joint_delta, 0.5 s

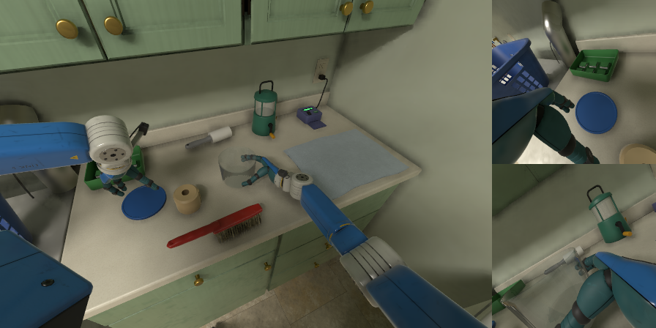R joints 45 5 -30 39 122 -36 -22, 677 124 34, -16 95 -26, 98 18 7, 96, tips 15 -21 118, 21 109 122, 4 107 124. L joints 53 97 -62 129 -109 86 -33, 447 383 140, 19 -25 -95, 5 -96 27, 96, tips 15 10 124, 21 -103 125, 4 -103 125. Torso joints 704. Base. Camera 135 17 589, 71 13 -69, 18 -98 0

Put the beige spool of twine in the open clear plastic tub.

R501501504496501495497500t499506502i499487504m500497500 L532418487523380551351500t500500501i500501500m500500500 B500500500
